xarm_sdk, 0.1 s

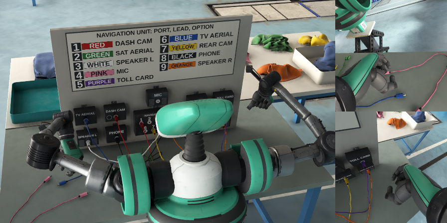R 456 -392 257, 12 40 -91, 62 -75 -25, 9, tips 18 30 106, 17 65 108, 7 43 74, -10 40 66, -22 39 59. L 387 414 108, -18 30 -94, 87 49 -1, 12, tips 17 -28 107, 18 -66 108, 6 -43 74, -10 -40 66, -21 -39 60. Base. Camera -898 367 1272, 79 -23 -57, -25 -97 3
right.set_servo_cartesian([456.3, -391.5, 256.9, -164.5, -19.6, 34.3])
right.set_gripper_position(84)
right.move_thumb(17.6, 29.7, 106.3)
right.move_index(17.5, 64.9, 107.8)
right.move_middle(6.7, 43.4, 73.7)
right.move_ring(-9.7, 40.1, 66.0)
right.move_little(-21.5, 39.3, 59.4)
left.set_servo_cartesian([387.3, 413.9, 107.9, -179.5, -20.6, 119.0])
left.set_gripper_position(107)
left.move_thumb(17.2, -27.7, 106.6)
left.move_index(17.5, -66.2, 107.8)
left.move_middle(6.4, -43.4, 74.3)
left.move_ring(-9.8, -40.0, 66.2)
left.move_little(-21.5, -39.1, 59.9)
base.move(0.0, 0.0, 0.0)

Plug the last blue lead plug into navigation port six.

right.set_servo_cartesian([457.3, -391.5, 256.3, -164.4, -19.6, 34.3])
right.set_gripper_position(85)
right.move_thumb(17.6, 29.6, 106.3)
right.move_index(17.5, 64.8, 107.8)
right.move_middle(6.7, 44.2, 73.0)
right.move_ring(-9.8, 40.0, 65.3)
right.move_little(-21.5, 38.8, 59.6)
left.set_servo_cartesian([402.5, 412.9, 72.5, -179.5, -20.5, 118.9])
left.set_gripper_position(104)
left.move_thumb(17.3, -27.7, 106.9)
left.move_index(17.5, -65.6, 108.1)
left.move_middle(6.4, -43.5, 74.4)
left.move_little(-21.3, -39.1, 60.1)
